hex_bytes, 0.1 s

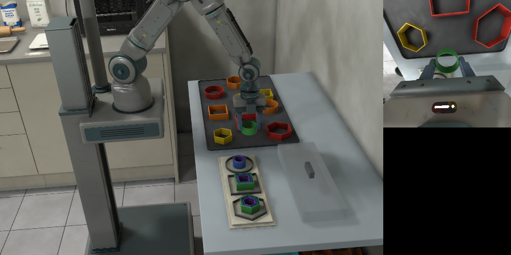R 157 862 1391, 0 100 0, 100 0 5, 56. Base. Camera 949, -3 52 85, 100 6 0

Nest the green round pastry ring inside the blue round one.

6EF78F7F480080080085F800800800
